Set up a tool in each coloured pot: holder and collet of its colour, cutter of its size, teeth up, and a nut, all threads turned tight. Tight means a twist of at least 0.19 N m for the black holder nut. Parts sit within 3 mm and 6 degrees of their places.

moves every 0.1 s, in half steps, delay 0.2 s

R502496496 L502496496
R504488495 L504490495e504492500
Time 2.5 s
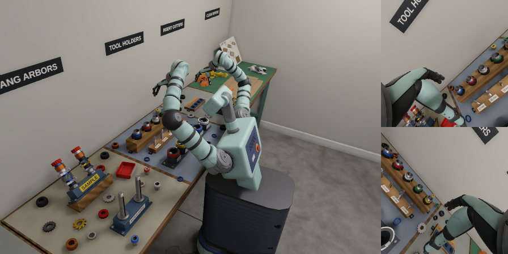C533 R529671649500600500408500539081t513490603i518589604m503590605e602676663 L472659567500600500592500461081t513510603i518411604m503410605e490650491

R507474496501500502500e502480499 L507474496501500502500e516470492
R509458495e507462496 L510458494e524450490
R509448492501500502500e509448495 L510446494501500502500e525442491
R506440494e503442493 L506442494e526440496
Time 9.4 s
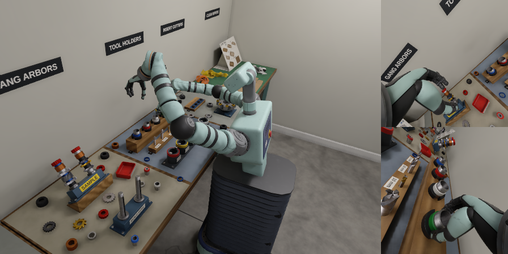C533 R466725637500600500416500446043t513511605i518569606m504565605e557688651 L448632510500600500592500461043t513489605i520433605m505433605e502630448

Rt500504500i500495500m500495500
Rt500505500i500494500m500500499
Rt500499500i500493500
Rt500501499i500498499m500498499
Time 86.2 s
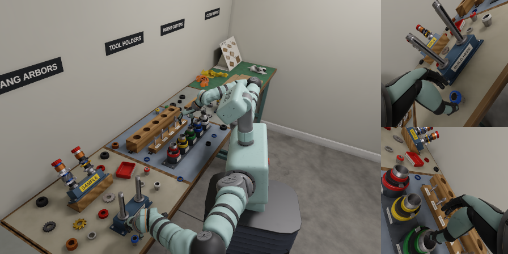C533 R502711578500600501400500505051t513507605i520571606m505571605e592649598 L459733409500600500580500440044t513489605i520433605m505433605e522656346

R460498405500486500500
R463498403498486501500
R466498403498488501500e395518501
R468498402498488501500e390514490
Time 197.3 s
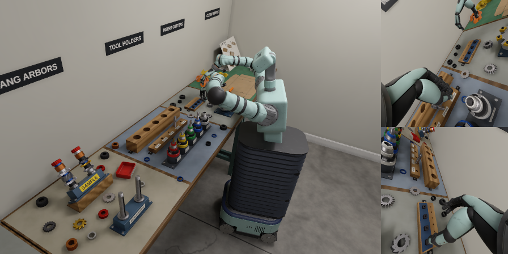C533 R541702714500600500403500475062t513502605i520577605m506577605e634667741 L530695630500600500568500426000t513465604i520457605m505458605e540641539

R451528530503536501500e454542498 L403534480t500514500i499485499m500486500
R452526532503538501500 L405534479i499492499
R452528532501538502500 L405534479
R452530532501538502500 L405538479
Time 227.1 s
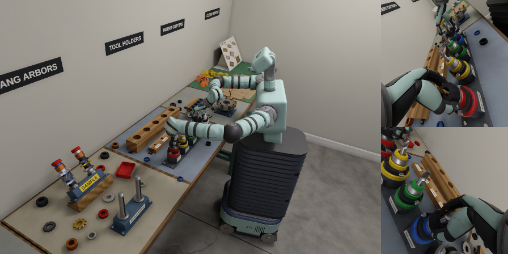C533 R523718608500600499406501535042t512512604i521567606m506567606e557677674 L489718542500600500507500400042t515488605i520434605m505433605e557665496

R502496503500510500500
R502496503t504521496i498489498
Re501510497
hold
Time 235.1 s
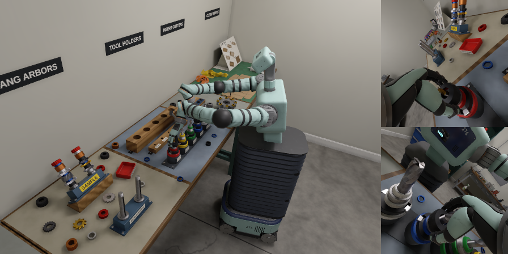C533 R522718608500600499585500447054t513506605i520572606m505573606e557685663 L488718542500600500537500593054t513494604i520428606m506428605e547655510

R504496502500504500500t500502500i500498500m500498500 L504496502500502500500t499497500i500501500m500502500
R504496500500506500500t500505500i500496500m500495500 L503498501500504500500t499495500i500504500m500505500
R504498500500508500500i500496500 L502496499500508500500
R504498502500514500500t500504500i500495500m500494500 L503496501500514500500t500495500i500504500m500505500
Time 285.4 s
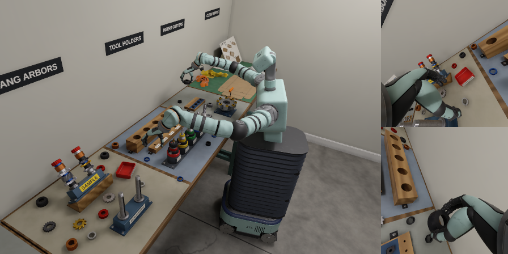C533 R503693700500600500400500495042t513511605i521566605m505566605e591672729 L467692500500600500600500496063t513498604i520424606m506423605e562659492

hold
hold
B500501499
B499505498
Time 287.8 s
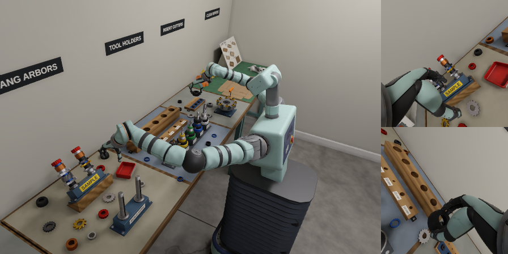C533 R519693650500600500404500527042t513511605i521566605m505566605e612671654 L422692472500600500594500466063t513498604i520424606m506423605e513659436

B493573463
B493573464
B492572464
B493571464
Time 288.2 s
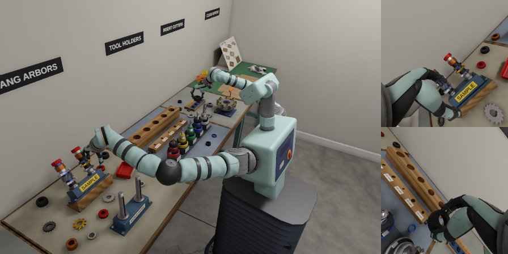C533 R521692631500600500407500537042t513511605i521566605m505566605e613671625 L405691465500600500589500455063t513498604i520424606m506423605e491659420

B493570465
B493569466
B493567467
B493565467
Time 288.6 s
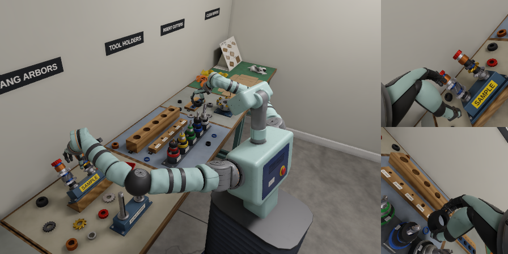C533 R520693611500600500412500548042t513511605i521566605m505566605e611671589 L384692460500600500583500445063t513498604i520424606m506423605e462659403

B493563468
B493560470
B494556472
B494553474
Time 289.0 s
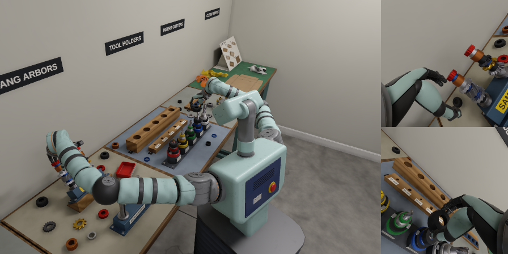C533 R519693596500600500417500556042t513511605i521566605m505566605e608671570 L370692458500600500578500438063t513498604i520424606m506423605e445659396

B494550476
B495546477
B496541479
B496537481
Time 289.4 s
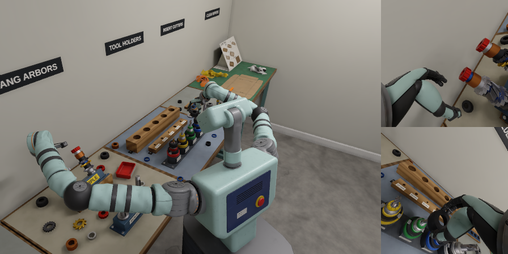C533 R515692582500600500422500563042t513511605i521566605m505566605e601671545 L355692457500600500572500431063t513498604i520424606m506423605e421659387

B496532484
B496528486
B497523489
B498518491
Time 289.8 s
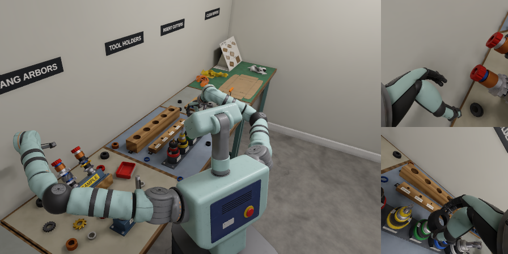C533 R513693574500600500426500567042t513511605i521566605m505566605e597671532 L346692458500600500569500427063t513498604i520424606m506423605e409659384

B498513493
B499508496
hold
hold
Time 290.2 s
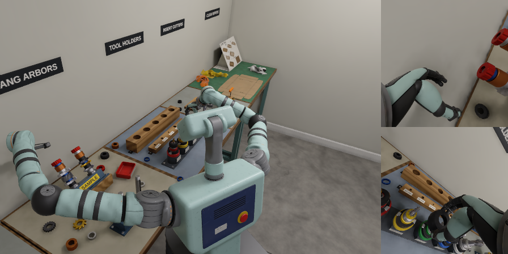C533 R512693570500600500427500568042t513511605i521566605m505566605e594671527 L343692458500600500567500426063t513498604i520424606m506423605e404659383

Rm500489498
hold
hold
L501524494
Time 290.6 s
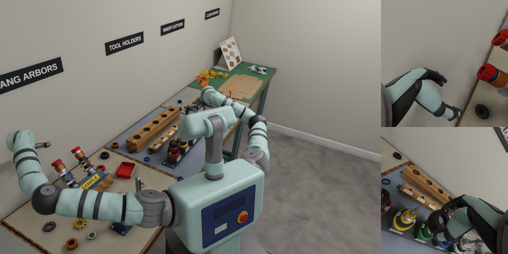C533 R512693571500600500427500568042t513511605i521566605m505566606e594671527 L343692458500600500567500426063t513498604i520424606m506423605e404659383

L501554494
L501576494
L503590493
L502596492
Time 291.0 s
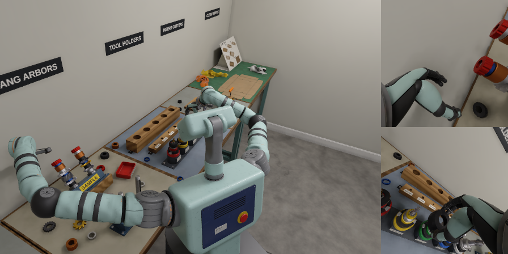C533 R512693571500600500427500568042t513511605i521566605m505566606e594671527 L343703457500600500567500426063t513498604i520424606m506423605e403662381

L502596492
L502594492500498500500
L502588492
L503570493
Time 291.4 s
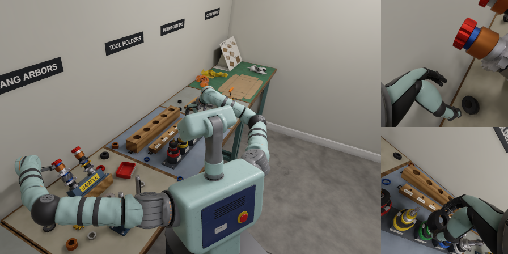C533 R512693571500600500427500568042t513511605i521566605m505566606e594671527 L342725456500600500568500426063t513498604i520424606m506423605e403670380

L502546496
L503522498
hold
hold
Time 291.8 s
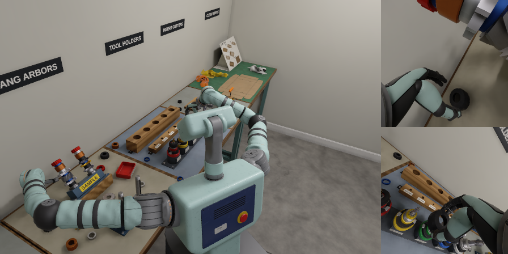C533 R512693571500600500427500568042t513511605i521566605m505566606e594671527 L343737455500600500568500426063t513498604i520424606m506423605e402674381

hold
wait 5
L502494499
hold
hold
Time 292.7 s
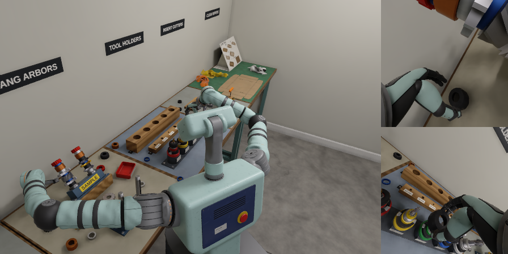C533 R512693571500600500427500568042t513511605i521566605m505566606e594671527 L342737455500600500568500426063t513498604i520424606m506423605e402674381

hold
L502520499
L502542499e499520517
L502544499
L502532499
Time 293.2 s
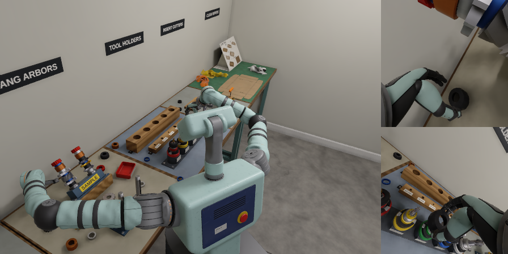C533 R512693571500600500427500568042t513511605i521566605m505566606e594671527 L342740455500600500568500426063t513498604i520424606m506423605e402676382

L502518499
L502502499
hold
hold
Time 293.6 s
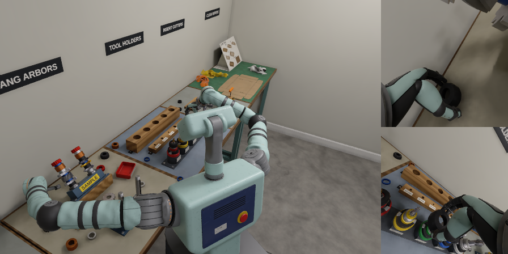C533 R512693571500600500427500568042t513511605i521566605m505566606e594671527 L342747455500600500568500426063t513498604i520424606m506423605e402679384

hold
Lt500493501i500504500m500505501
hold
Lt500494500i500504500m500505500
Lt500496500i500504500m500505500
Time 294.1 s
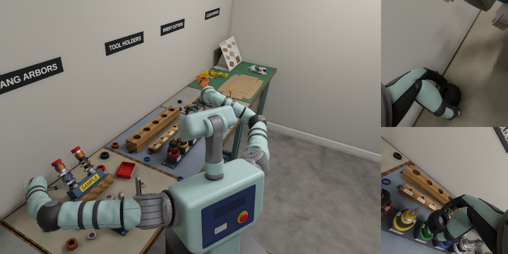C533 R512693571500600500427500568042t513511605i521566605m505566606e594671527 L342747455500600500568500426056t513494605i520426606m506426605e402679384

Lt500497500i500504500m500505500
Lt500496500i500504500m500505500
Lt500496500i500505500m500505500
Lt500501500i500505500m500501500
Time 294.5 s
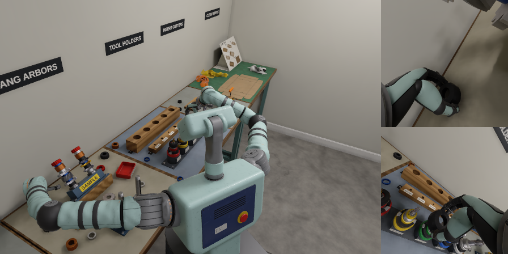C533 R512693571500600500427500568042t513511605i521566605m505566606e594671527 L342747455500600500568500426048t513491605i520430606m506431605e402679384

Li500502500
Lt500492499i500502499m500504499
Lt501483498i499505499m500508498
Lt501477496i499508499m500510497
Li499509499
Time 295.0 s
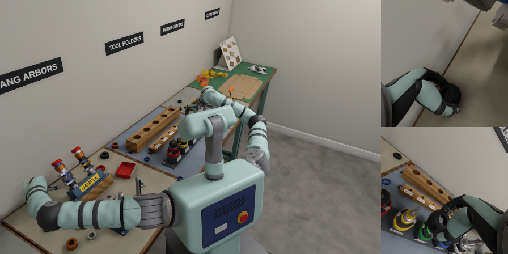C533 R512693571500600500427500568042t513511605i521566605m505566606e594671527 L342747455500600500568500426044t513489604i520433605m506433605e402679384

Lt501479496i499511499m499512497
R512494497500496500500 L503488498
R533492496500486500500 L503474498
R552488494500476500500 L502448499
R569486493500470500500 L504420500
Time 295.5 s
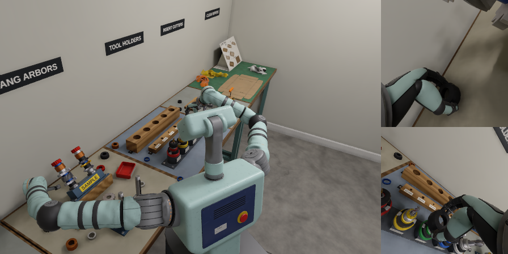C533 R513692570500600500425500566042t513511605i521566605m505566606e597671526 L342746455500600500568500426043t513489604i520434605m505434605e402678383

R576486493500468500500 L504400500
R577486492498466501500 L502388499500502500500
R575486492498466501500 L504388500
R573486493500466500500 L507388500502502499500
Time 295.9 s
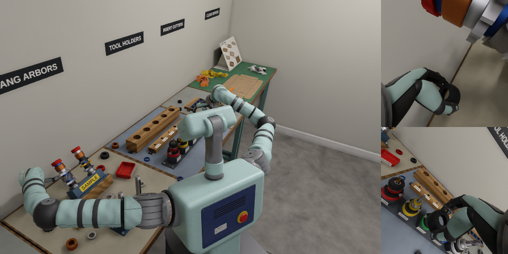C533 R526690569500600501414500551042t513511605i521566605m505566606e606671523 L342731455500600500568500426042t513489604i520435605m504434605e403672381

R564488493499470498500 L515390505
R549490496499478498500t503522495 L527392509500502500500
R529492498500486500500 L541398513
L555408517
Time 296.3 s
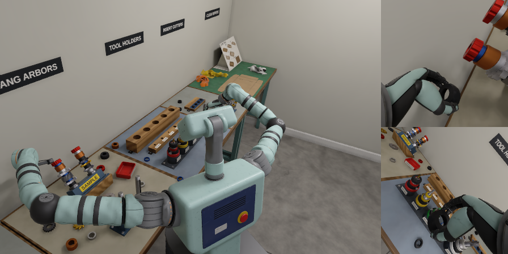C533 R542688568500600500403500526042t513511605i521566605m505566606e616669518 L345704456500600500567500425042t513489604i520435605m504434605e404662379

R503496498 L570424525500502500500
L584442530e506476501
L594462534e505478504
L600476537
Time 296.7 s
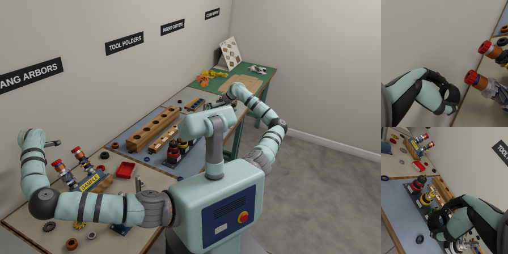C533 R544687568500600500402500522042t514511604i521566605m505566606e617669518 L358686461500600500566500425042t513489604i520435605m504434605e405656377

Rt501521496 L606490538
L606500538501502497500
L603504537501504497500
L603506537
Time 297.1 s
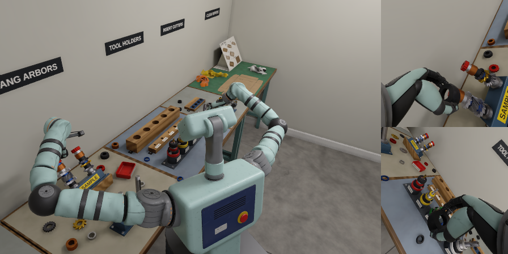C533 R544687568500600500402500522042t514511604i521566605m505566606e617669518 L380682469499600500566500425042t513489604i520435605m504434605e406653379

L605508536
L605508536500502500500
L603506537
L603506537499502498500
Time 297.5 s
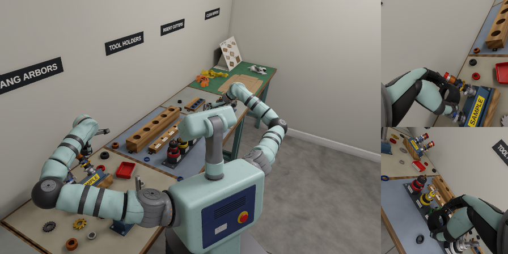C533 R544687568500600500402500522042t514511604i521566605m505566606e617669518 L402684478500600500564500424042t513488604i520435605m504434605e405653388

Rt500522496i499489499 L603506537
L602506536502502499500
L602504536502502499500t500479496m501511498
L602506536
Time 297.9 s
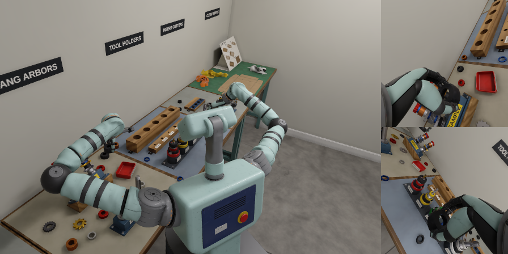C533 R544688568500600500402500522042t513511604i521566605m505566606e617669518 L425686487500600500564500423042t513488604i520435605m504434605e406651404

L602506536
L602504536500502500500
L601504534
L601506534502502499500
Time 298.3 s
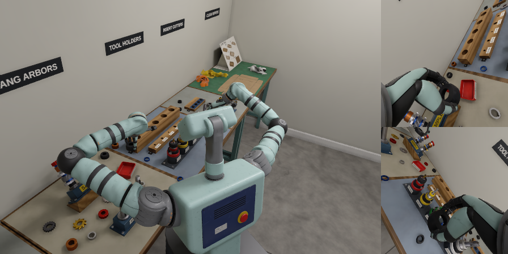C533 R545688568500600500402500522042t512511604i521566606m505566606e617669518 L445688494500600500563500422042t512488604i520435605m505433605e411649418

L601506534
L601506534501502497500
L601504534
L598504533502502499500
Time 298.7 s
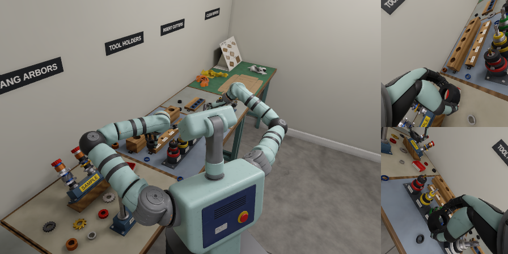C533 R545688568500600500402500522042t512511604i521566606m505566606e617669518 L470691504499600500562500422042t512488604i520435605m505433606e428643441

L585504527
L564502519502502499500
L538498512e532512525
L514498503
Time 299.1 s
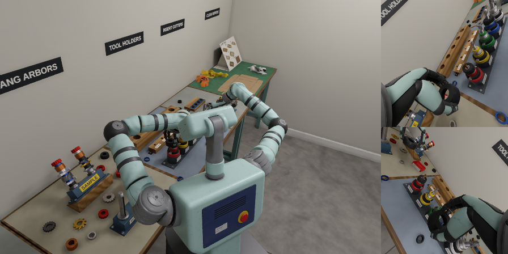C533 R545688568500600500402500522042t512511604i521566606m505566606e617669518 L491693511500600500561500421042t512488604i520435605m505433606e444641452

hold
Lt502479496m500512497
hold
hold
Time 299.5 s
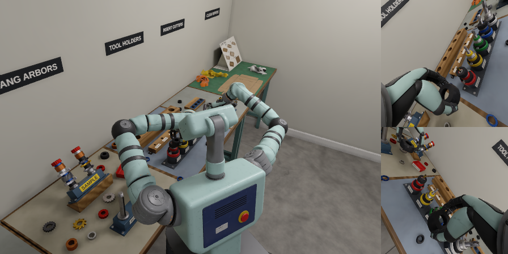C533 R545688568500600500402500522042t512511604i521566606m505566606e617669518 L494693513500600500561500421042t512488604i520435605m505433606e445642453

hold
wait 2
Rt503522496
L497496495
R497496495
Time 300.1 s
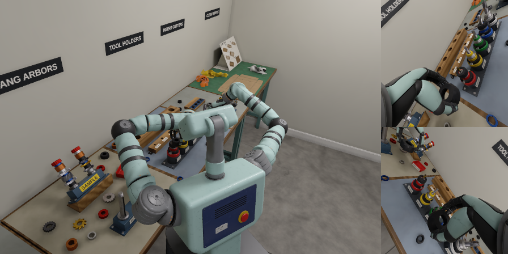C533 R545688568500600500402500522042t512511604i521566606m505566606e617669518 L494693513500600500561500421042t512488604i520435605m505433606e445642453

Lt503479496
hold
hold
L500496496 B501498501
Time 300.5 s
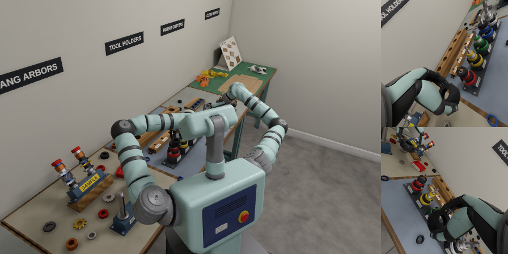C533 R544688568500600500402500522042t513511604i521566606m505566606e617669518 L494693513500600500561500421042t513488604i520435605m505433605e445642453

B504491505
R502496499 B508481510
B513471516
B518461521
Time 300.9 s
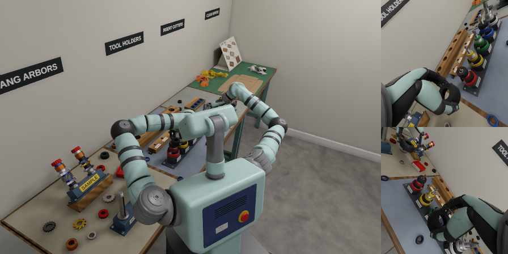C533 R544687569500600501402500521042t514511604i521566606m505566606e618669523 L494692513500600501562500421042t514489604i520435605m505434605e447642455

B521453525
B524448528
B526445531
B527442532
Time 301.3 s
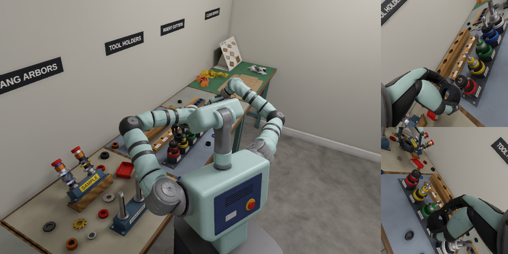C533 R544688587500600500401500514042t514511604i521566606m505566606e620669546 L497693528500600500567500426042t514489604i520435605m505434605e455643467

B527442532
B526444531
B524449528
B521454525
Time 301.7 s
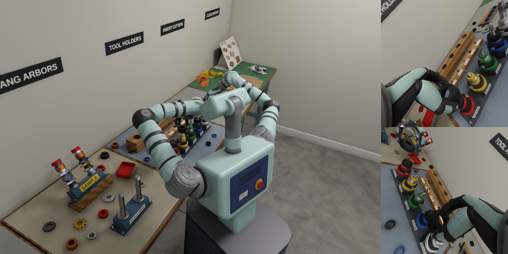C533 R541688611500600500400500504042t514511604i521566606m505566606e620669577 L500693547500600500574500433042t514488604i520435605m505434605e463642482

Lt500479496 B518462521
B514471516
B509481510
Rt501522496i498489498 B503491504
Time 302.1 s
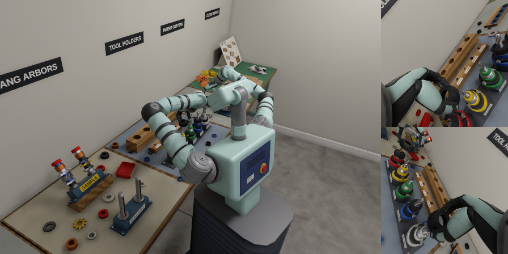C533 R537688628500600500400500497042t514511604i521566606m505566606e619669598 L501693562500600500579500438041t514488604i520436605m505434605e468642492

hold
hold
hold
Lt499479496i499507499
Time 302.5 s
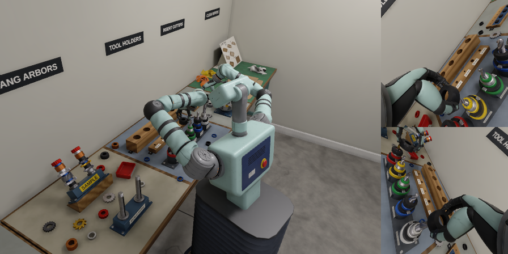C533 R536688631500600500400500496042t513511604i520566605m505566606e619669601 L501693564500600500579500439041t514488604i520436605m505434605e469642494

hold
hold
hold
hold
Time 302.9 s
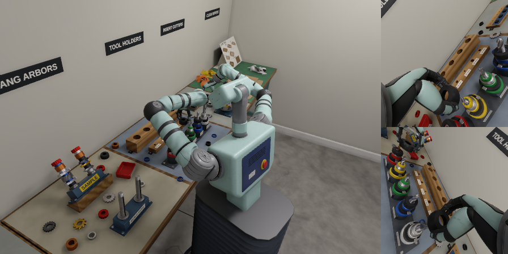C533 R536688631500600500400500496042t513511604i520566605m505566606e619669601 L501693565500600500579500439041t513488604i520436605m505433606e469642494

hold
hold
hold
hold
